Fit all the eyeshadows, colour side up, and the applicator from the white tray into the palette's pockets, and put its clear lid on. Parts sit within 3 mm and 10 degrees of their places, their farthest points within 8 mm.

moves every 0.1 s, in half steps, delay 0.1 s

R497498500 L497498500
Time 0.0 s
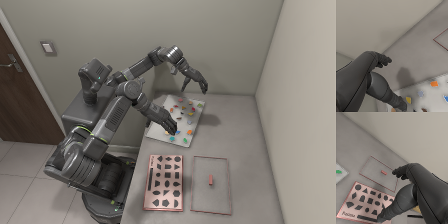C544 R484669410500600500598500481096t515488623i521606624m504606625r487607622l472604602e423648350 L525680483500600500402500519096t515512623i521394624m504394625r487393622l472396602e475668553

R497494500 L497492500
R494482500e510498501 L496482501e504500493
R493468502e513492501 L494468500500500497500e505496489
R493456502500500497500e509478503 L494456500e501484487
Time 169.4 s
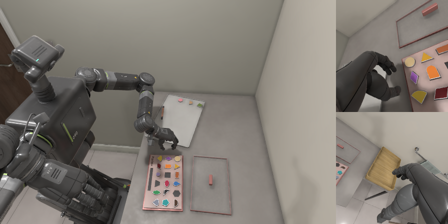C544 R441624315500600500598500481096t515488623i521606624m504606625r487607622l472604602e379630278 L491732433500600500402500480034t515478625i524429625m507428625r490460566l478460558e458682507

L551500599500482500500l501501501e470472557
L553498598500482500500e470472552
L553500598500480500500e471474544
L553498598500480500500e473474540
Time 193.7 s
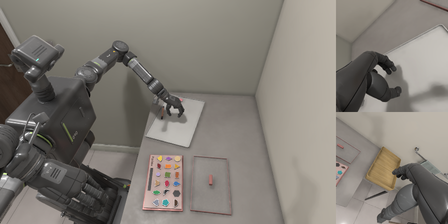C544 R441624316500600500598500481096t515488623i521606624m504606625r487607622l472604602e379630278 L500732495500600499401500514038t515480624i524427626m507426626r490459566l479461560e420653545

L525500607
L525500607500502500500
L525502607
L523508603501502499500
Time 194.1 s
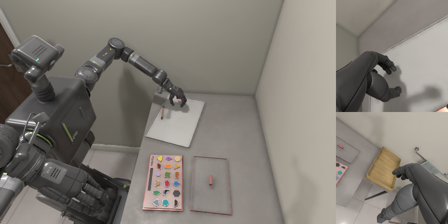C544 R441624316500600500598500481096t515488623i521606624m504606625r487607622l472604602e379630278 L505733517500600500401500515038t515480624i524427626m507426626r490459566l479461560e416650547

L522514593
L517524572500504500500
L512530548
L505530524
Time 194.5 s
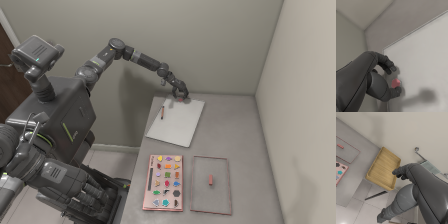C544 R441624316500600500598500481096t515488623i521606624m504606625r487607622l472604602e379630278 L509735535500600500401500515038t515480624i524427626m507426626r490459566l479461560e417651547

L502522507
L500512500
hold
hold
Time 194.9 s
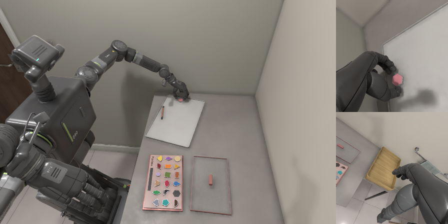C544 R441624316500600500598500481096t515488623i521606624m504606625r487607622l472604602e379630278 L510740539500600499401500517038t515480624i524427626m507426626r490459566l479461560e419653546

L500498497
hold
L503498497
L504498496
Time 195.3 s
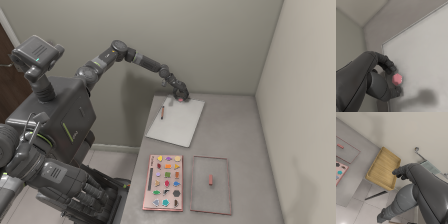C544 R441624316500600500598500481096t515488623i521606624m504606625r487607622l472604602e379630278 L509741540500600499401500517038t515480624i524427626m507426626r490459566l479461560e419653546

L506502494
L504508496
L501512499
L499514499
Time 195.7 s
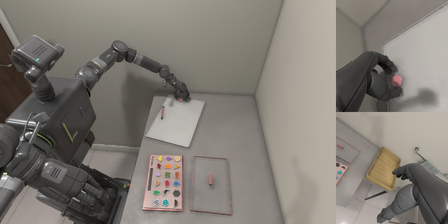C544 R441624316500600500598500481096t515488623i521606624m504606625r487607622l472604602e379630278 L510741539500600500401500517038t515480624i524427626m507426626r490459566l479461560e420654545

L499512499t500495500i500506500m500506500
L501506499
Lt500495500i500506500m500506500
Lt500495500i500506500m500506500
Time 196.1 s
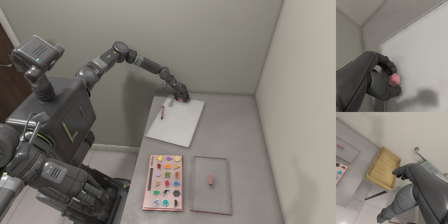C544 R441624316500600500598500481096t515488623i521606624m504606625r487607622l472604602e379630278 L510744539500600499401500517032t515477625i524431626m507430626r490459566l479461560e421655545

Lt500495500i500506500m500506500
Lt500498499i499502499m500501499
Lt500494498i499502499m499502498r500500499l500500499
Lt500489497i499504498m499504498r500500497l500500497
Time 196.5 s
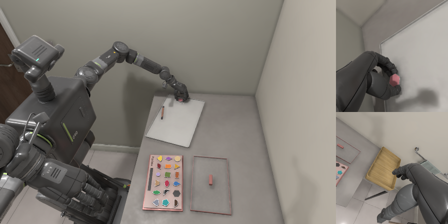C544 R441624316500600500598500481096t515488623i521606624m504606625r487607622l472604602e379630278 L510744539500600499401500517027t515476625i524434626m507434626r490459566l479461560e421655545

L501490499l501500497
L500480497500502500500t501491498m500504499r500500497
L500462492r500500497l501499497
L498452479501504501500
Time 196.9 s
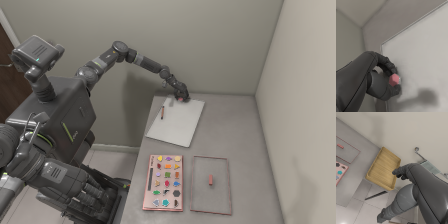C544 R441624316500600500598500481096t515488623i521606624m504606625r487607622l472604602e379630278 L510741539500600500402500518026t515475624i524434625m506434625r490459563l479461557e420654545

L499452449500506500500r500500497
L497462419500506500500r500500497l500500498
L494478397500508500500
L492486387500508500500r500499497l500500498
